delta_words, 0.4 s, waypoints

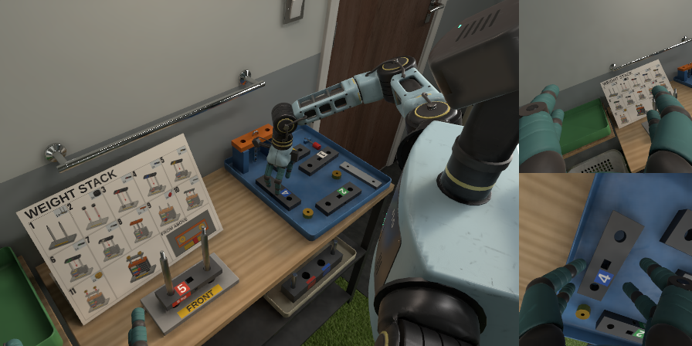R 83 805 889, -1 100 0, 42 1 91, 66, tips 18 -32 131, 19 51 131, -19 32 131, -19 -51 131. L -194 455 209, -51 7 86, 83 32 47, 112, tips 19 66 131, 19 -66 131, -19 -66 131, -19 66 131. Base. Camera 871, 2 66 75, 100 -3 0

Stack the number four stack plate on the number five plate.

R down 47 near 1 tipaway 0 close 1t500500500i500500500m500500500r500500500 L tipaway 0 B500500500
